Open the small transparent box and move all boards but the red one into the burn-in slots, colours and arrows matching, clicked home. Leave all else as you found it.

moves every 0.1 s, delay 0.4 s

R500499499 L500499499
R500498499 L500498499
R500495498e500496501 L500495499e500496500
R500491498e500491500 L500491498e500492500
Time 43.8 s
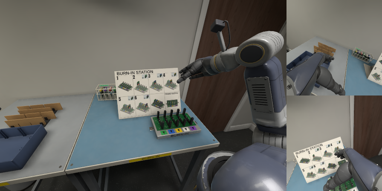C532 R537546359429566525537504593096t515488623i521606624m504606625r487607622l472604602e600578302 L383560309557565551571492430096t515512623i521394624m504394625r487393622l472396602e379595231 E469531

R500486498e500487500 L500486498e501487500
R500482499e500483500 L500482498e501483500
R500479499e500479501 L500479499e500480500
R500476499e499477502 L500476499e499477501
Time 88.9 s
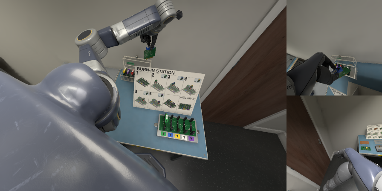C556 R636536223507567574599504487096t515488623i521606624m504606625r487607622l472604602e596568148 L507591393501600501543501410002t515465624i516442626m506455563r490458556l478458551e446562347 E545556

L519502453499533500500
L519504453499533499500e494512498
L519507453499533498500e496515498
L519508452499533498500
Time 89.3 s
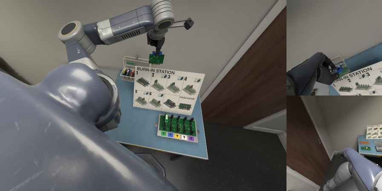C556 R636536223507567574599504487096t515488623i521606624m504606625r487607622l472604602e596567149 L515587372499600501494501400002t515465624i516442626m506455563r490458556l478458551e438554344 E545556

L519510452498533499500e506526502
L520514453498533499500e509525502
L520518453499533499500e508522502
L517524455499531499500
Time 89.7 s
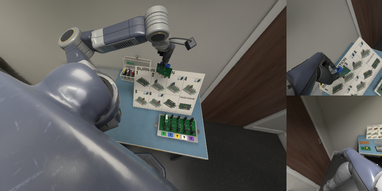C556 R636536223507567574599504487096t515488623i521606624m504606625r487607622l472604602e596568149 L525590349500600501441501419002t515465624i516442626m506455563r490458556l478458551e435562343 E545556

L516529458498529499500
L514536463498528499500
L512541468499526500500e507528495
L509545475500524500500e502525493
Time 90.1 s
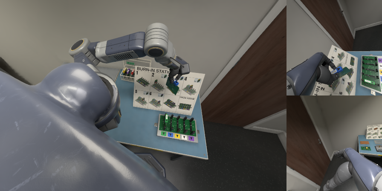C556 R636536223507567574599504487096t515488623i521606624m504606625r487607622l472604602e596568149 L534598328500600499409500457002t515465624i516442626m506455563r490458556l478458551e440572344 E545556

L507549481499521499500e499524490
L504549487499517499500
L502547492500513500500
L500539496500507500500
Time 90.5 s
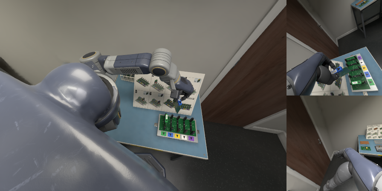C556 R636536223507567574599504487096t515488623i521606624m504606625r487607622l472604602e596568149 L540616314499600498400499497002t515465624i516442626m506455563r490458556l478458551e443584342 E545556

L499529499
L498522500
L498516500
L499509500
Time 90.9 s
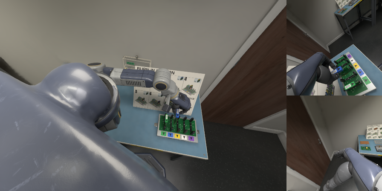C556 R636536223507567574599504487096t515488623i521606624m504606625r487607622l472604602e596568149 L542636310499600497401500517002t515465624i516442626m506455563r490458556l478458551e442593337 E545556

hold
hold
hold
L499500500499500499500
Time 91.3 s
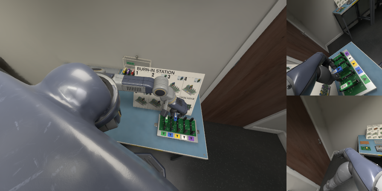C556 R636536223507567574599504487096t515488623i521606624m504606625r487607622l472604602e596568149 L542644310499600497401500517002t515465624i516442626m506455563r490458556l478458551e441597335 E545556

L499501500499499498500
L499503500499499497500
L499504500
L499505500
L499506500
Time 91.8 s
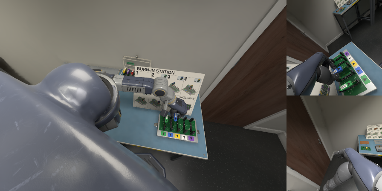C556 R636536223507567574599504487096t515488623i521606624m504606625r487607622l472604602e596568149 L542644310500600496401501517002t515465624i516442626m506455563r490458556l478458551e441597334 E545556

L499506500
L498505500
L498504500
L499505500
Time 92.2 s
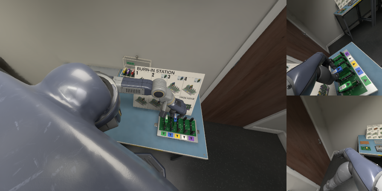C556 R636536223507567574599504487096t515488623i521606624m504606625r487607622l472604602e596568149 L542647310502600495401503516002t515465624i516442626m506455563r490458556l478458551e439599333 E545556

L499505499
L499505499
L499505500
L499505500
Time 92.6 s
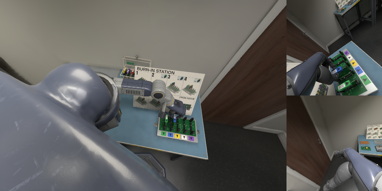C556 R636536223507567574599504487096t515488623i521606624m504606625r487607622l472604602e596568149 L542649310502600495401503516002t515465624i516442626m506455563r490458556l478458551e439600332 E545556

L499505500
L499505499
L499505499
L499505500
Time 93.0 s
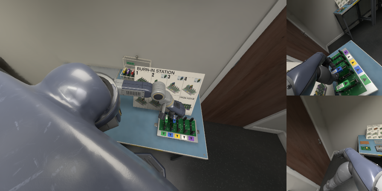C556 R636536223507567574599504487096t515488623i521606624m504606625r487607622l472604602e596568149 L542652310502600495401503516002t515465624i516442626m506455563r490458556l478458551e439600331 E545556

L499505500
L499505500e501499502
L499505500
L498506499
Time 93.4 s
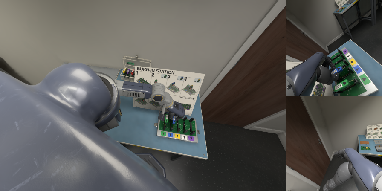C556 R636536223507567574599504487096t515488623i521606624m504606625r487607622l472604602e596568149 L542654310502600495401503516002t515465624i516442626m506455563r490458556l478458551e439601331 E545556

L499507499
L499500500500500500500
L499499500
hold
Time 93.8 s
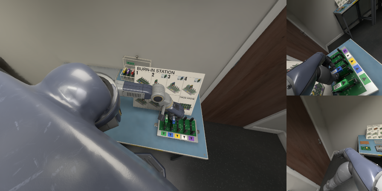C556 R636536223507566574599504487096t515488623i521606624m504606625r487607622l472604602e596568149 L542655310503600495401503516002t515465624i516442626m506455563r490458556l478458551e439601331 E545556

hold
hold
hold
L499498499500500501500
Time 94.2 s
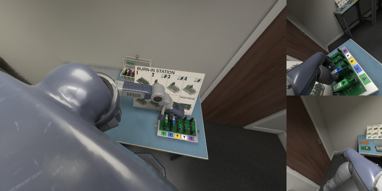C556 R636536224507567574599505487096t515488623i521606624m504606625r487607622l472604602e596568149 L542655310503600495401503516002t515466624i516442626m506455563r490458556l478458551e439601331 E545556

L499495499
hold
hold
hold
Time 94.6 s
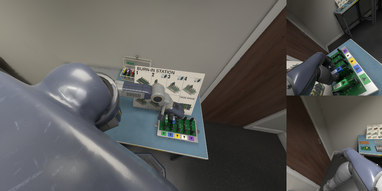C556 R636536223507567574599504487096t515488623i521606624m504606625r487607622l472604602e596568149 L542655310502600495401503516002t515465624i516442626m506455563r490458556l478458551e439601331 E545556

Lt502488497i502510497r500499500
Lt501496499i501504499
Lt500501500i500499500r500501500
Lt500502500i499498500r500501500
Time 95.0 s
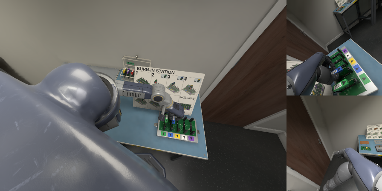C556 R636536223507567574599505487096t515488623i521606624m504606625r487607622l472604602e596568148 L542655310502600495401502516002t515466624i516442626m506455563r490458556l478458551e439601331 E545556

Lt500503500i499497500
Lt500503500i499496500
hold
L499501501m500499503r500502502l500501501
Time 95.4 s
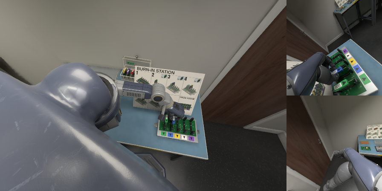C556 R636536223507567574599504487096t515488623i521606624m504606625r487607622l472604602e596568149 L542654310502600495401503516005t515468625i516440626m506455563r490458556l478458551e439601331 E545556

L499500500t500500499i500499499m500500505r500501506l501502505
L498491500m500503506r500501505l500502504
L498480500m500501507r500500504l501501506
L497467502m500499504r500500502l500501504
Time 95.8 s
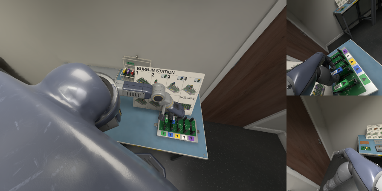C556 R636536223507567574599504487096t515488623i521606624m504606625r487607622l472604602e596568149 L542654310502600495401503516010t515470625i515437626m506455563r490458556l478458551e439601331 E545556

L495458505m500499504r500500502l500501504
L489455512r500500502l500500502
L483456520m500501503r500500502
L476464529r500500502e476475499
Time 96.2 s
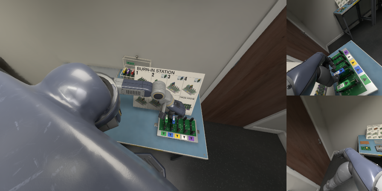C556 R636536223507566574599504487096t515488623i521606624m504606625r487607622l472604602e596568149 L542646310502600496401503516009t515470624i515436625m507456571r490460562l479461557e439598333 E545556

L472472535r500500502e472479493
L469479539e472485488
L468484541e476490486
L468486541e481493487
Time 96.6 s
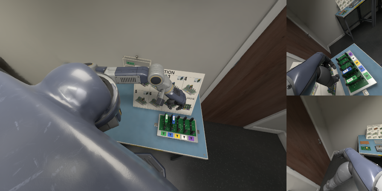C556 R636536223507566574599505487096t515488623i521606624m504606625r487607622l472604602e596568149 L535627319502600496401503516009t515470624i515436625m507457574r490460565l478461559e432587335 E545556

L468486541e484493489
L468485540501500500500e487493491
L468485540503500500500e489492493
L467486540505501500500e491493494
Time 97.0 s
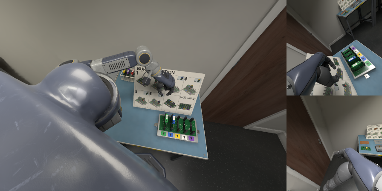C556 R636536223507566574599504487096t515488623i521606624m504606625r487607622l472604602e596568149 L523620334502600496401503516009t515470624i515436625m507457574r490460566l479461559e423583330 E545556

L467487540507501499500e492493494
L468488539508501499500e493493495
L468488539509501499500e494493496
L467489540510501499500
